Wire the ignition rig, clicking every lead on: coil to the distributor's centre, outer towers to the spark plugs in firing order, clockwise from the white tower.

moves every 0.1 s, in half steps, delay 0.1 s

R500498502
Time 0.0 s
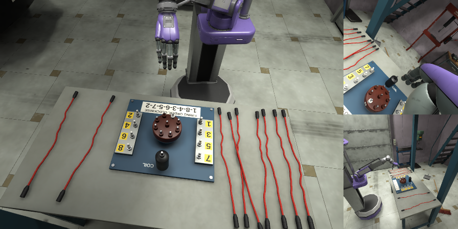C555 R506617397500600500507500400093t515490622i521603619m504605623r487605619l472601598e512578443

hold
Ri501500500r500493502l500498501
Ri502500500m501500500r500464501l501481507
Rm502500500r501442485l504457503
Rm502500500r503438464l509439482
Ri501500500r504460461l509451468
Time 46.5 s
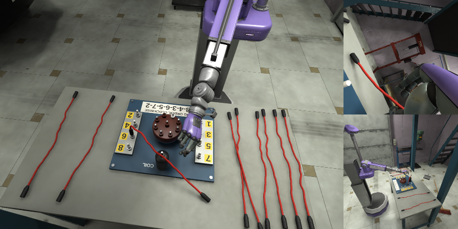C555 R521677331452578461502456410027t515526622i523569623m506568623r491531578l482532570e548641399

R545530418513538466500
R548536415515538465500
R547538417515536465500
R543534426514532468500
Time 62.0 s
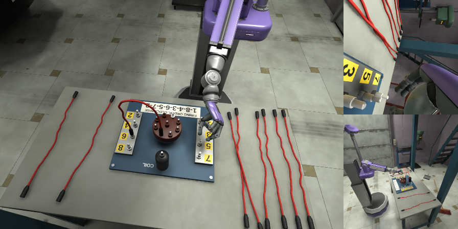C555 R545681354453562437577494436027t515526622i523568623m506569623r491531578l482533570e552640423

R556526547538462487500
R558526556540464487500
R565524563546462489500
R570524567550462488500
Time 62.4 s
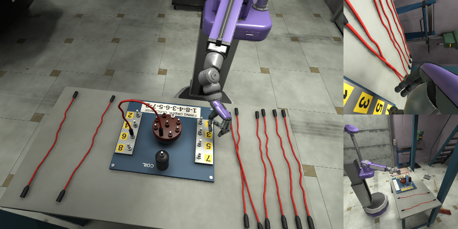C555 R556687362472579445590500455027t515526622i523568623m506569623r491531578l482533570e551637422

R571522571556462489500
R568518568555464493500
R559514560551468494500
R549512551545472495500
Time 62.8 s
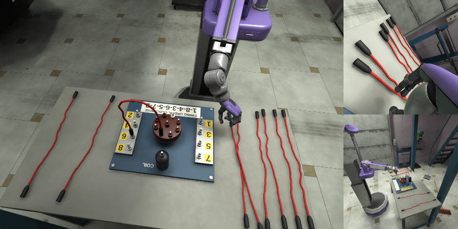C555 R574692380490597477599507486027t515526622i523568623m506569623r491531578l482533570e557634414

R537510540536478497500
R530508530528484497500
R517504516517492498500
hold
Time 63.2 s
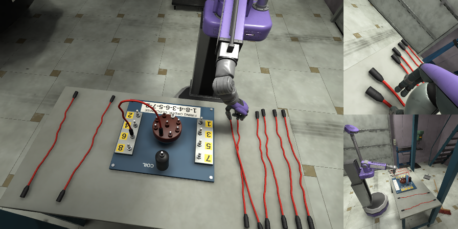C555 R582694388494600498600506502027t515526622i523568623m506569623r491531578l482533570e561636408

hold
R498498501
R497502503
R497516514500496500500
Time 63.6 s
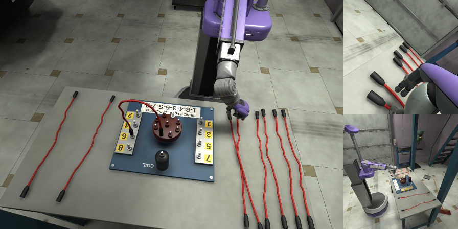C555 R582694389494600500600506502027t515526622i523568623m506569623r491531578l482533570e561636408

R494532523500492498500
R495540521
R494542515
R496534509
